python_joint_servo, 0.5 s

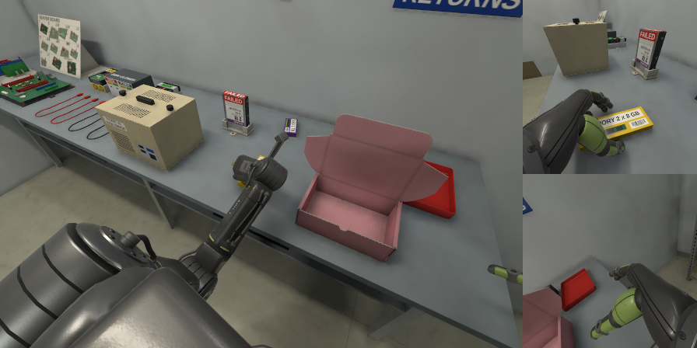R joints 27 63 -35 134 17 -60 126, 493 -204 163, 55 65 -53, 76 -65 1, 96, tips 15 -12 123, 24 105 124, 6 106 125, -10 40 66, -22 39 59. L joints 14 11 0 108 -35 -95 99, 498 399 25, 55 15 -82, 17 -98 -7, 68, tips 15 -6 125, 24 -88 125, 7 -89 125, -10 -40 66, -21 -39 60. Torso joints 370. Base. Head 38 45. Camera 86 49 542, 56 44 -70, 61 -79 0
right.servo_j([0.466, 1.097, -0.617, 2.342, 0.299, -1.044, 2.201])
right.gripper.move(0.096)
right.move_thumb(0.015, -0.012, 0.123)
right.move_index(0.024, 0.105, 0.124)
right.move_middle(0.006, 0.106, 0.125)
right.move_ring(-0.010, 0.040, 0.066)
right.move_little(-0.022, 0.039, 0.059)
left.servo_j([0.250, 0.196, -0.006, 1.886, -0.610, -1.654, 1.721])
left.gripper.move(0.068)
left.move_thumb(0.015, -0.006, 0.125)
left.move_index(0.024, -0.088, 0.125)
left.move_middle(0.007, -0.089, 0.125)
left.move_ring(-0.010, -0.040, 0.066)
left.move_little(-0.021, -0.039, 0.060)
torso.move(0.370)
base.move(0.000, 0.000, 0.000)
head.move(0.660, 0.779)

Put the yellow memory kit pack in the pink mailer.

right.move_index(0.023, 0.106, 0.124)
left.servo_j([0.263, 0.191, -0.007, 1.834, -0.612, -1.619, 1.742])
left.gripper.move(0.053)
left.move_thumb(0.015, -0.014, 0.125)
left.move_index(0.024, -0.078, 0.125)
left.move_middle(0.007, -0.079, 0.125)
left.move_little(-0.022, -0.039, 0.059)
